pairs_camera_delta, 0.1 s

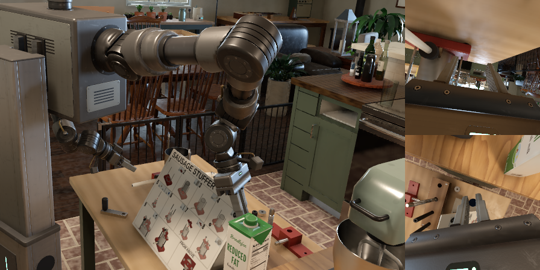R 101 200 1098, 27 95 14, -45 26 -85, 14. L -294 123 1766, 64 46 61, -52 -34 79, 56. Base. Camera 852, 7 -93 -36

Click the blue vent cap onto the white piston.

R: position x=+35 y=-50 z=+1 rotation rx=+0.7 ry=-5.5 rz=-1.1 grip=-14 | L: position x=+0 y=+0 z=+0 | base forward=+0 left=+0 turn_left=+0.0
